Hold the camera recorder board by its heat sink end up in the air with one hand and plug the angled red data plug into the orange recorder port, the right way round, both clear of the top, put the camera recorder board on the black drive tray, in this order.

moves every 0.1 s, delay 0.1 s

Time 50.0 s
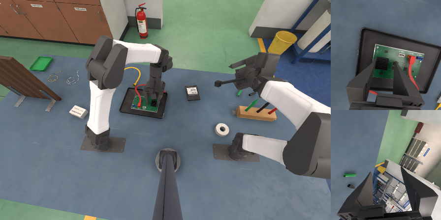C561 R586623372518545588456424548075 L485655345490594466401495515048

L493469509506501498500
L484464508507502497528
L474461506509501496500
L469462504510500495500
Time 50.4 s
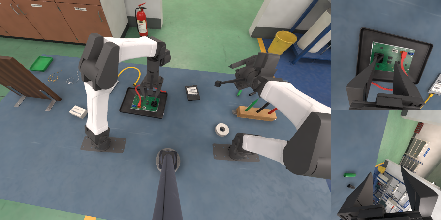C561 R586623372518545588456424548075 L480644347493596473401497516069

L467467501510500496500
L469474499509501497500
L473479498507501498500
L480484498505500499500
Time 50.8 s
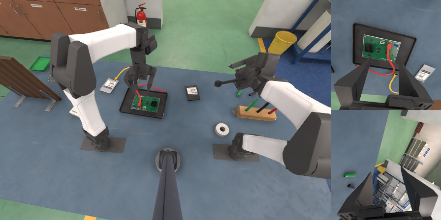C561 R586623372518545588456424548075 L471635348498599485401501515075

hold
hold
L495497496
hold
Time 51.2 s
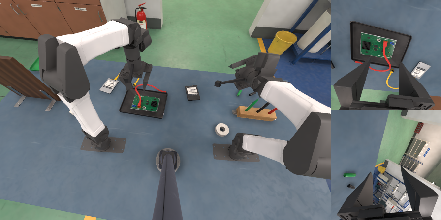C561 R586623372518545588456424548075 L468632349500599488401501514075

hold
hold
hold
hold
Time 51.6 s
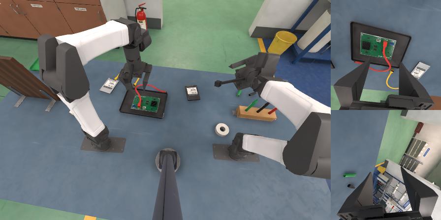C561 R586623372518545588456424548075 L468632349500599488401501514075

hold
hold
hold
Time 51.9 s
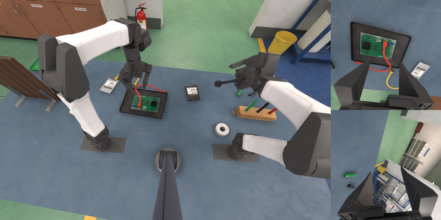C561 R586623373518545588456424548075 L468632349500599488401501514075

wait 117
L496498498
done
